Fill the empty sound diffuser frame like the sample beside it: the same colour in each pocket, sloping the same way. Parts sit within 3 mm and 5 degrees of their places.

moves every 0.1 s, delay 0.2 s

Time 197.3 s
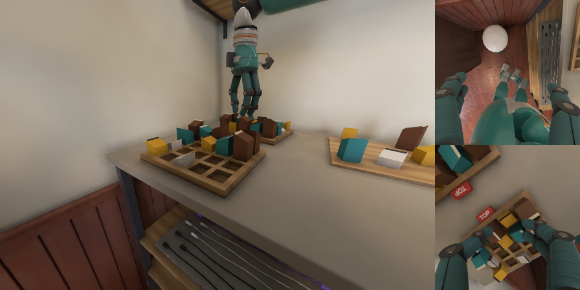C520 R517510353499600500530501405046t500468646i512531647m488531647e585446320 L439477254500600500571500570126t500575645i512426647m488426647e376432216 E474520

R561501485500529500500
R562500484500529499500
R562500484499528499500
R562500485499527500500
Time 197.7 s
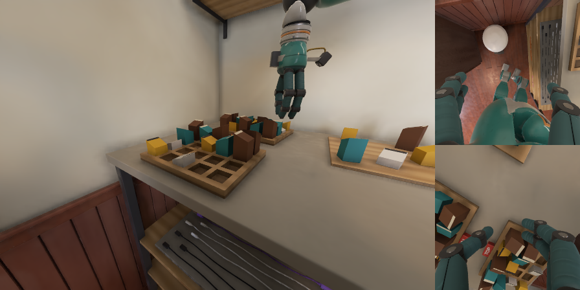C520 R543510346499600500487500401046t500468646i512531647m488531647e606444305 L439477254500600500571500570126t500575645i512426647m488426647e376432216 E474520

R562501485500527500500e530500452
R561501484500526500500e525501453
R561503484499525500500
R561506485499524499500
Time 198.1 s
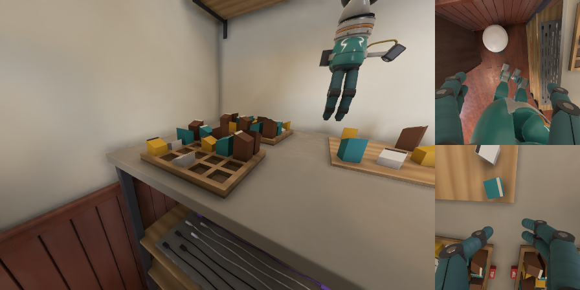C520 R570510340500600500448500415046t500468646i512531647m488531647e621443285 L439477254500600500571500570126t500575645i512426647m488426647e376432217 E474520

R553510487500520499500
R542513489500516499500
R528515493500510500500
R515515497500506500500
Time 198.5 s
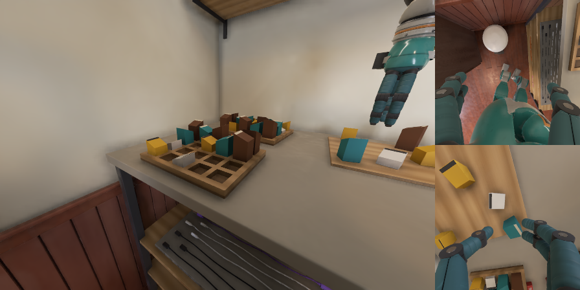C520 R595513333500600500422500437046t500468646i512531647m488531647e628442267 L439477254500600500571500570126t500575645i512426647m488426647e376432217 E474520

R505509499
R501503500
hold
hold
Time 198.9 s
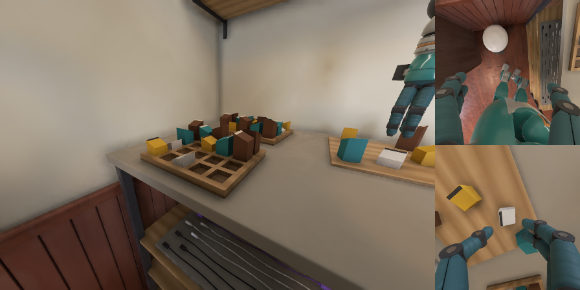C520 R603518331499600500415499447046t500468646i512531647m488531647e629442263 L439477254500600500571500570126t500575645i512426647m488426647e376432216 E474520

R500511499e500503502
R500521499e500504503
R500525499500499500500
R500524499
R500522499
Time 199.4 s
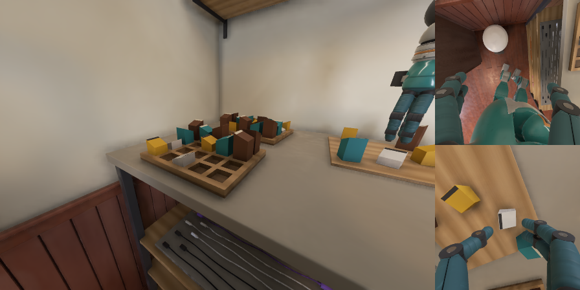C520 R603522331500600500416500446046t500468646i512531647m488531647e629442264 L439477254500600500571500570126t500575645i512426647m488426647e376432217 E474520

R500520499
R500515500
R500509500
R500504500
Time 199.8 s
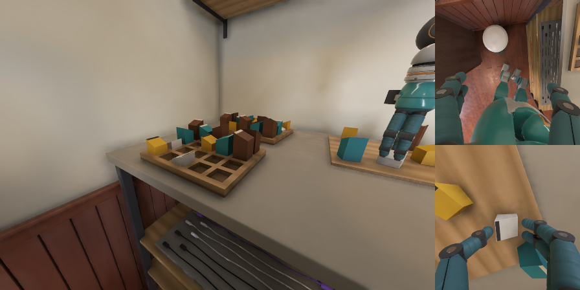C520 R603532331500600500416500446046t500468646i512531647m488531647e628442267 L439477254500600500571500570126t500575645i512426647m488426647e376432217 E474520

hold
hold
Rt500505500i500495500m500496500
Rm500495500
Rt500506500i500495500m500495500
